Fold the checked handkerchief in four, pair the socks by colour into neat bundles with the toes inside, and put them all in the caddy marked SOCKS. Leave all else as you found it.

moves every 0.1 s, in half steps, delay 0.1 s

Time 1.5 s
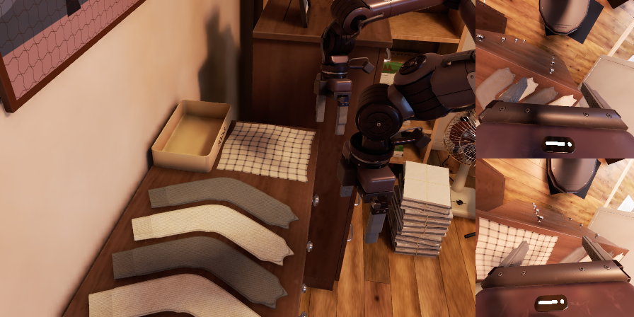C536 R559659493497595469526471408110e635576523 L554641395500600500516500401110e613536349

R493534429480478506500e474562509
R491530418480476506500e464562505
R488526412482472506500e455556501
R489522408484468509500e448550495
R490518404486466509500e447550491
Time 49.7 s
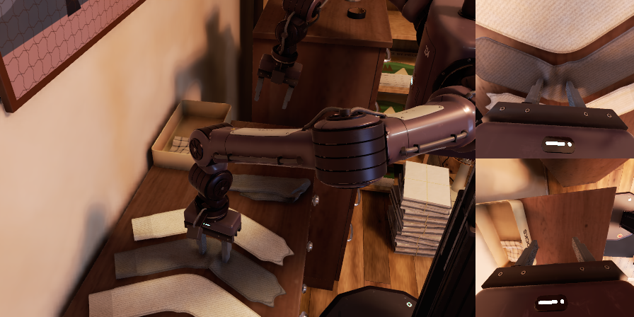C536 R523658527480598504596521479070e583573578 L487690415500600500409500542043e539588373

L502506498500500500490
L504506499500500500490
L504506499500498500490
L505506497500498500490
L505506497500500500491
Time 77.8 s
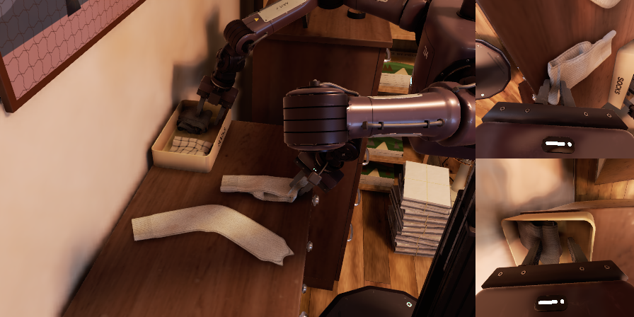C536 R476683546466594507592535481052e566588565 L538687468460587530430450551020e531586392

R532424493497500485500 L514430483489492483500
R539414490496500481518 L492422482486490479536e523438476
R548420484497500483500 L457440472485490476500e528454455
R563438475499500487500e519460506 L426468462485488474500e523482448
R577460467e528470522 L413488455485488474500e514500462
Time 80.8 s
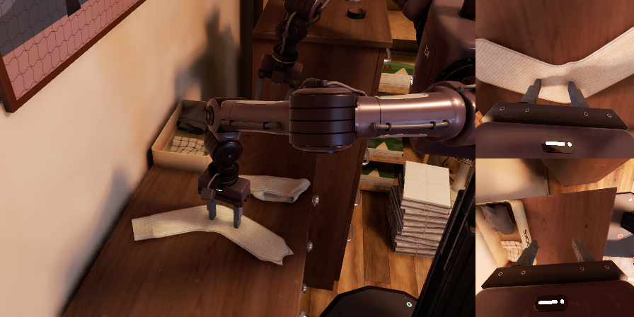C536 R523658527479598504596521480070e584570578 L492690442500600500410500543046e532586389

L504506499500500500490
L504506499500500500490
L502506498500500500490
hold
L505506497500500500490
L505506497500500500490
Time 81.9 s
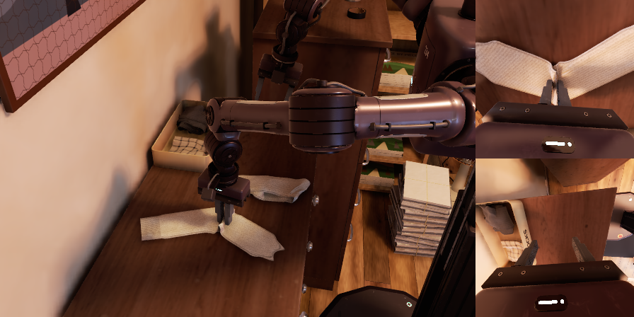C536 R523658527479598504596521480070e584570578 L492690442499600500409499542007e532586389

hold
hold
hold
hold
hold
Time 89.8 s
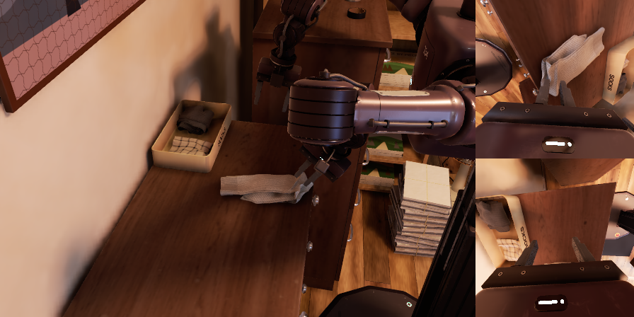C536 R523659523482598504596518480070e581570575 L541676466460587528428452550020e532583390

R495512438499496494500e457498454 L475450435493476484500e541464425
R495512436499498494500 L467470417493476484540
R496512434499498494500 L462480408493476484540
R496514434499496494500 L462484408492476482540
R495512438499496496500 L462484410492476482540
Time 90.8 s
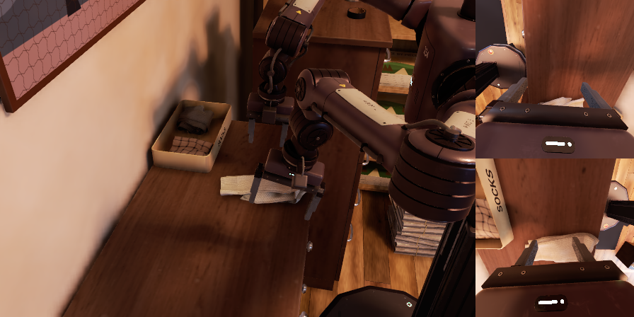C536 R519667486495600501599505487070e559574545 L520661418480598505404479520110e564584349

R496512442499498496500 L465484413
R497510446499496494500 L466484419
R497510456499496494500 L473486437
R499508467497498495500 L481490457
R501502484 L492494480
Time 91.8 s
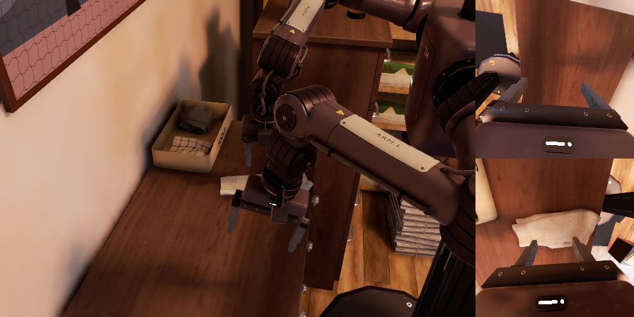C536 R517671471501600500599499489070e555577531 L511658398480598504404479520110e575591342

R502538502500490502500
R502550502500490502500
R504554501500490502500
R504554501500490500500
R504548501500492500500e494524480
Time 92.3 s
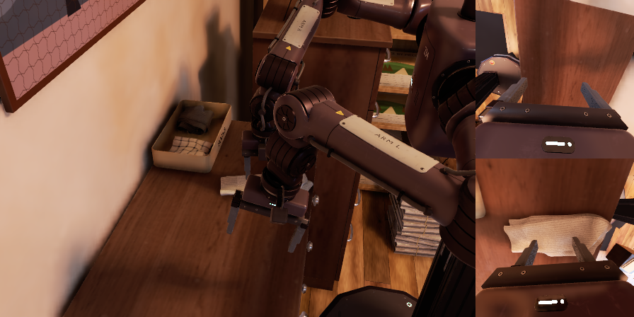C536 R517684471500600500600500499070e553584530 L511658398480598504404479520110e575591342

R502536500
R504524501
R503512503500500502500
R503508503500500502490
R503508503500500500490
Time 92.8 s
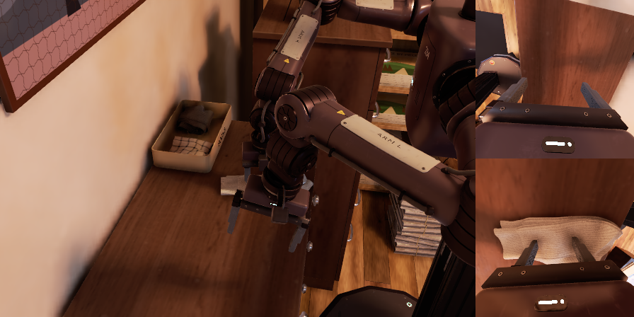C536 R517689471500600500600500500069e553586528 L511658398479598504404479520110e575591342

R503508503500500500490
hold
R503508503
R502508502502500502490
R502508502502500502490
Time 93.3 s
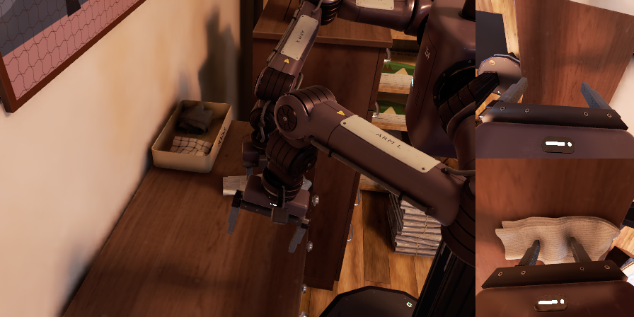C536 R517689471501600500600499501053e553587528 L511658397480598504404479520110e575591342

R500508502500500502490
R500508502500500502490
R501508504500500502490
R501508504500500502490
R501508504500500502490
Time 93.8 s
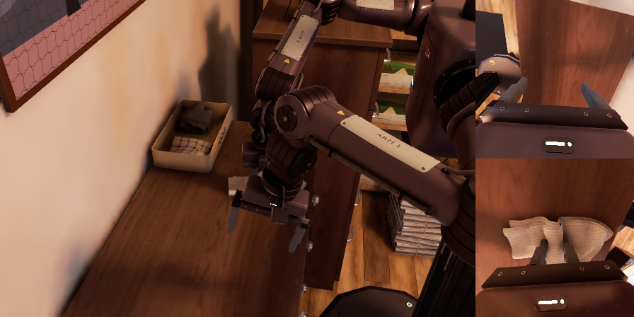C536 R517689471500600500600500501032e553587528 L511658397480598504404479520110e575591342

R502508502502502502490
R502508502502502500490
R502508502500500500490
R503510503500500502492
R503508505500500502492
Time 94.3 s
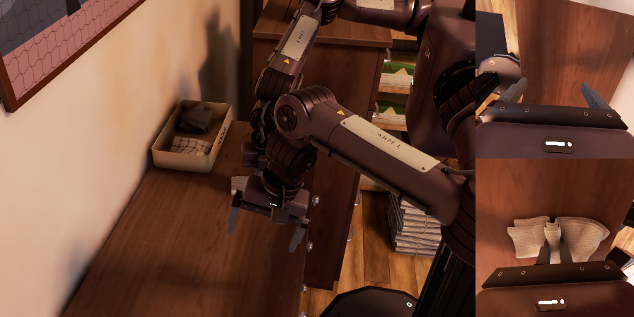C536 R517689471500600500600500500013e553587528 L511658397480598504404479520110e575591342

R503508505500500500494
R503510503500500500494
R503508503502500500494
hold
hold
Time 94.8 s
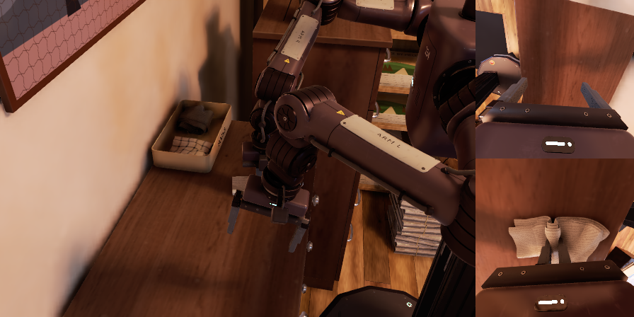C536 R517689471500600500600500501012e553587528 L511658397480598504404479520110e575591342

R503486505499502504500
R503460505500504510500
R502426502501504515500
R503400503502504519500e516438514
R501392504504506521500e520432512
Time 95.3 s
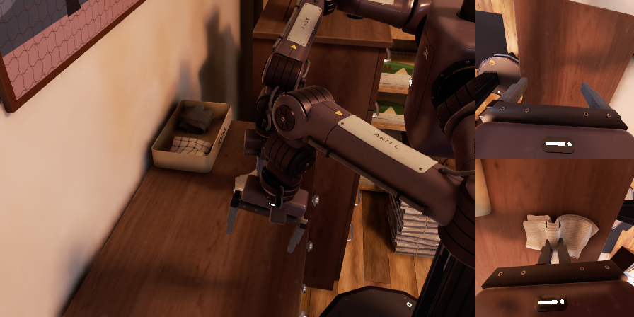C536 R517677471492600501600508499011e554581531 L511658398480598504404479520110e575591342

R496394511502506521500e523438515
R476406528502506521500e529438518 Le498492502
R455422548502506519500e531440519
R439452567502506519500e525462528
R431476575502506521500
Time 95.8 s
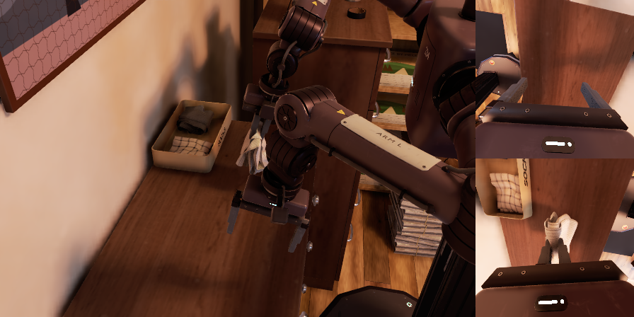C536 R508652481472596504596529493011e563562539 L511658397480598504404479520110e575590342

R428492579501506523500
R426498578501506523500
R426500580503506523500
R426498578503506523500
R428498579502506521500
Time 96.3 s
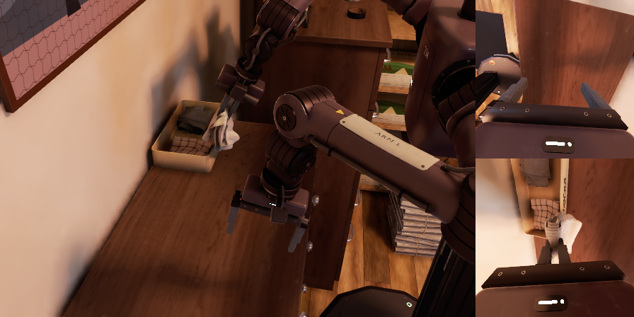C536 R487651502454588508588547489011e565564549 L511658397480598504404479520110e576590342

R428498579502506521500
R428498579501506523500
R430498577501506523500
R441498565503506523500
R457498548502506521500e496516507
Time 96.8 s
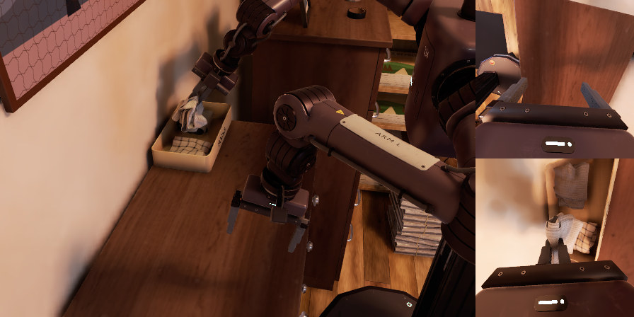C536 R467651522439578513577563486011e566570556 L511658398480598504404479520110e576590342

R478496526501504513500e498508502
R496496507e497504497
Re498502498
R504498501500500502500
hold
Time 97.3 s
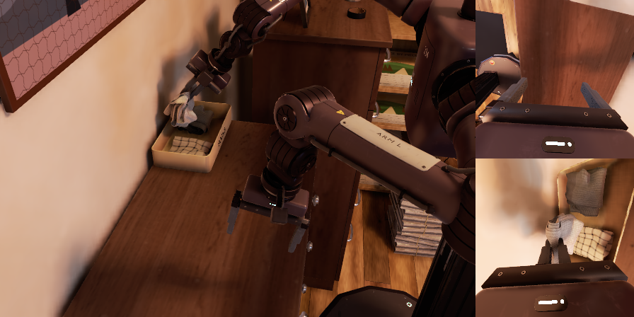C536 R464651526435574514573567485011e566570557 L511658397480598504404479520110e576590342

hold
hold
R504500501500500502500
hold
hold
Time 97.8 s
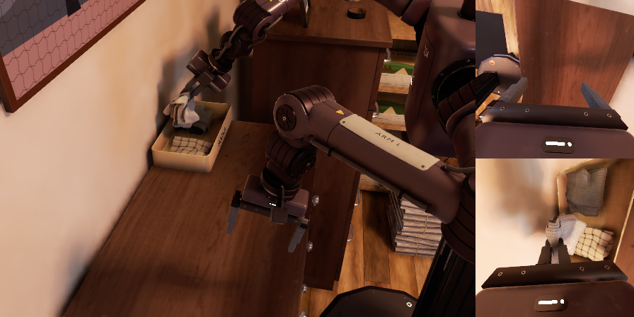C536 R464651526434574514573567485011e566570557 L511658397480598504404479520110e576590342

hold
hold
hold
hold
hold
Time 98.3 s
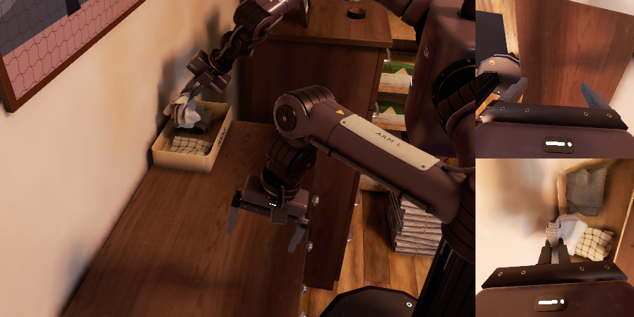C536 R464651526434574514573567485011e566570557 L511658397480598504404479520110e576590342

hold
hold
hold
hold
hold
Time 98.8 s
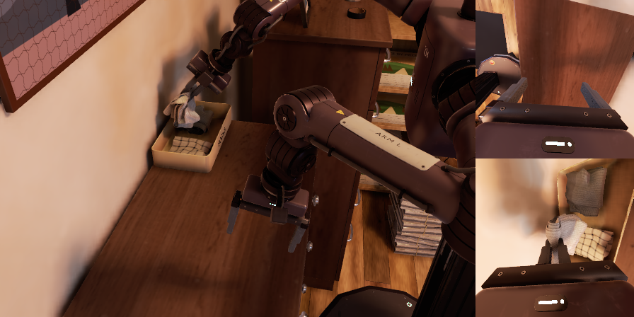C536 R464651526434574514573567485011e566570557 L511658397480598504404479520110e576590342

hold
hold
hold
hold
hold
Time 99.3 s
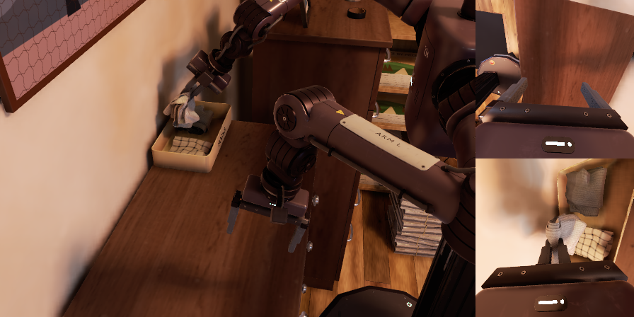C536 R464651526434574514573567485011e566570557 L511658397480598504404479520110e576590342

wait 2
R485512505
R465528509
R459540510e472550480
R465546509e475554484
R495548505499500496500
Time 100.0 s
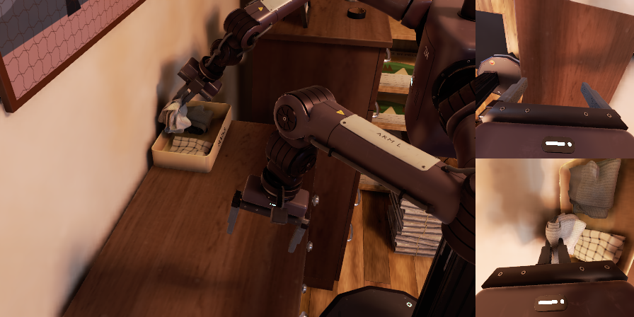C536 R456659527435575514573567485011e562576554 L511658397480598504404479520110e576590342

R529544498496500489500
R551540492496500483500
R555538491495500476500
R549542492495500474500
R541548492493502474500
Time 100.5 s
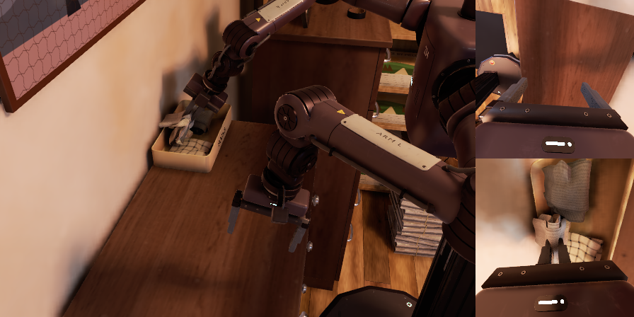C536 R466672525449585511584552483011e560583554 L511658397479598504404479520110e576590342

R532552495493502474500
R521544498495500474540
R512526501497500483500
L504498501
R506498501
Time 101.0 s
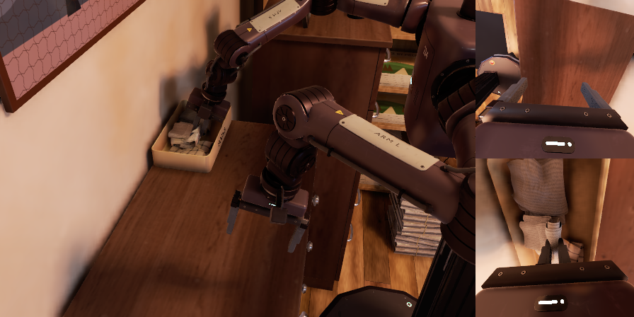C536 R470681524465593508591536481016e558588550 L511658397480598504404479520110e576590342

hold
hold
hold
hold
hold
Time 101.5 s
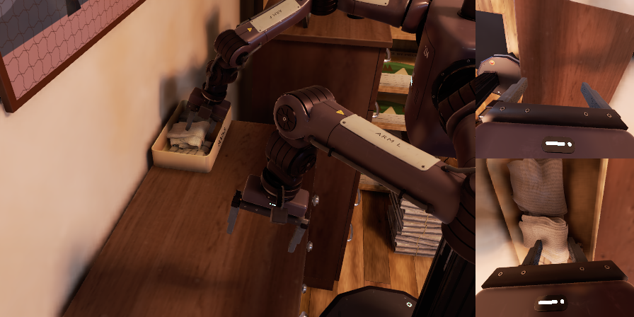C536 R470681524465593508591536481051e558588550 L511658397480598504404479520110e576590342

hold
hold
R503498503
R505498505
hold
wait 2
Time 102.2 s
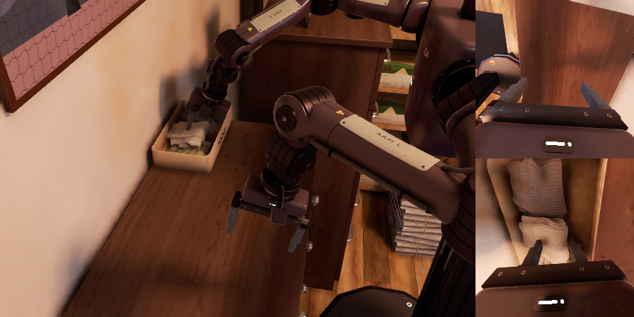C536 R471681524465593508591536481051e558588550 L511658397480598504404479520110e576590342

R515474499498500498500
R525448497497500493500e506466501
R534426495497500487500
R542416495496500481540
R560426498496500481540
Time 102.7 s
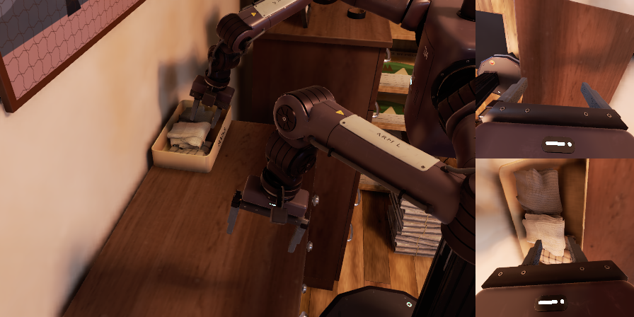C536 R476669523471596506594529480051e560581551 L511658397480598504404479520110e576590342

R577446502497500487540
R590468509499500494540
R598482511500500498540e543478556
R602492512500500500539e547484557
R602496512e548492555
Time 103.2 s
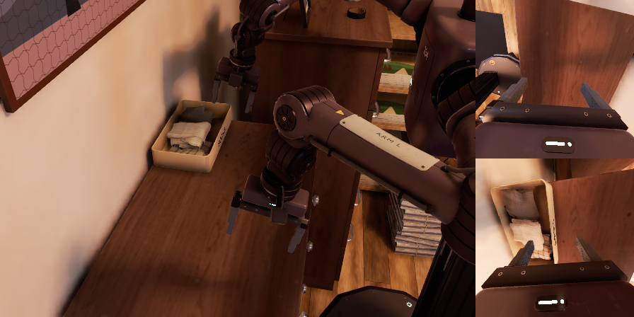C536 R498659524479598505596522480091e569572563 L511658398480598504404479520110e576590342

R598496511498500498500e547496549
R590496509e544498542
R574498508
R554500507
R530500504
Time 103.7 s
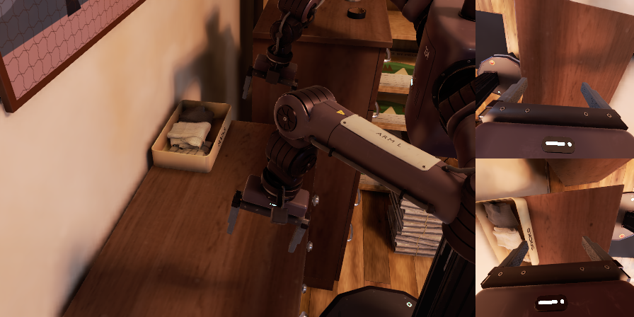C536 R522658527479598504596521480110e584570577 L511658397480598504404479520110e576590342

hold
hold
hold
hold
hold
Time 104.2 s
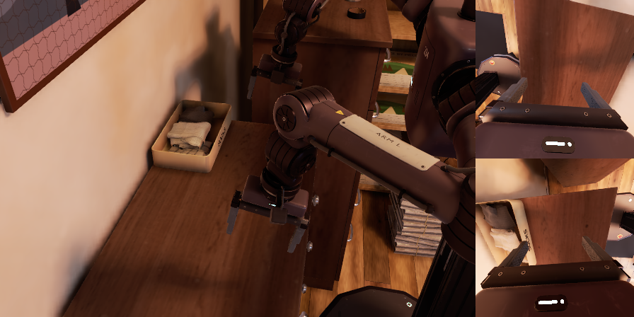C536 R523658527480598504596521480110e584570578 L511658397480598504404479520110e576590342

hold
hold
hold
hold
hold
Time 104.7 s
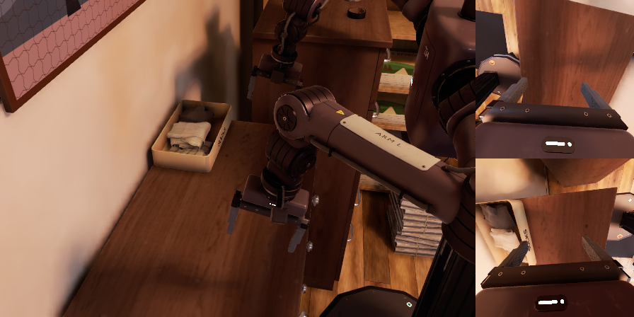C536 R523658527480598504596521480110e584570578 L511658397480598504404479520110e576590342

hold
hold
hold
hold
hold
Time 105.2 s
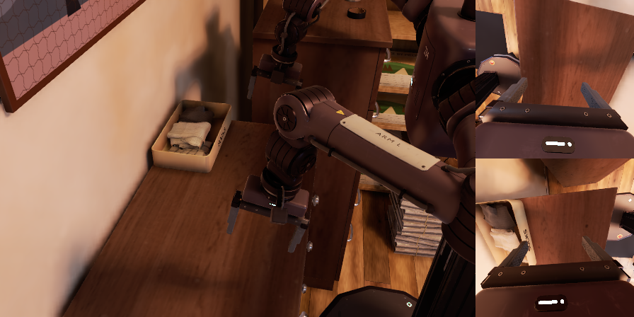C536 R523658527480598504596521480110e584570578 L511658397480598504404479520110e576590342

done
